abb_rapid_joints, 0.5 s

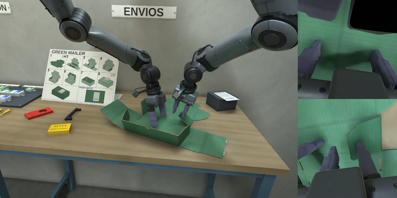R joints 34 33 -70 78 -45 -31 109, 446 -143 55, 16 22 -96, -2 -97 -22, 36. L joints 36 1 -71 48 -48 -32 16, 408 -61 18, -1 -25 -97, -100 2 0, 94. Torso joints 719. Base. Camera -318 -326 435, 84 37 -38, 42 -91 3
T_ROB_R: MoveAbsJ [34.0,32.9,-70.0,78.1,-44.9,-31.0,108.9], vmax, fine, tool0;
T_ROB_R: g_MoveTo 36.0;
T_ROB_L: MoveAbsJ [35.5,1.0,-70.6,48.1,-47.7,-32.4,15.9], vmax, fine, tool0;
T_ROB_L: g_MoveTo 93.5;
Set_torso [718.9];
Set_base [0.0,0.0,0.0];

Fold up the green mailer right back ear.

T_ROB_R: MoveAbsJ [27.9,44.0,-71.5,93.8,-39.0,-37.9,109.9], vmax, fine, tool0;
T_ROB_L: MoveAbsJ [35.3,0.7,-70.9,46.6,-46.4,-31.4,14.9], vmax, fine, tool0;
Set_torso [717.1];
